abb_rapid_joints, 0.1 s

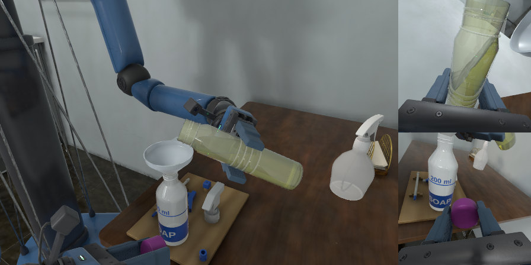R joints 21 5 79 73 -86 60, 519 -159 75, 38 87 -30, 88 -25 41, 46. L joints -10 10 83 94 -46 22, 617 -39 218, 56 -82 9, -27 -29 -92, 51. Torso joints 645. Base. Camera 721 -364 444, -44 77 -47, 87 49 0
T_ROB_R: MoveAbsJ [21.5,4.7,79.5,73.1,-86.1,60.0], vmax, fine, tool0;
T_ROB_R: g_MoveTo 46.5;
T_ROB_L: MoveAbsJ [-9.7,10.0,83.1,94.3,-46.1,22.1], vmax, fine, tool0;
T_ROB_L: g_MoveTo 50.7;
Set_torso [645.2];
Set_base [0.0,0.0,0.0];

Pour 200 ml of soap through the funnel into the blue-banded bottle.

T_ROB_R: MoveAbsJ [22.7,2.4,80.7,73.9,-83.7,64.8], vmax, fine, tool0;
T_ROB_R: g_MoveTo 37.4;
T_ROB_L: MoveAbsJ [-9.6,10.0,83.5,94.0,-46.4,21.0], vmax, fine, tool0;
T_ROB_L: g_MoveTo 42.3;
Set_base [-0.1,-0.2,0.0];
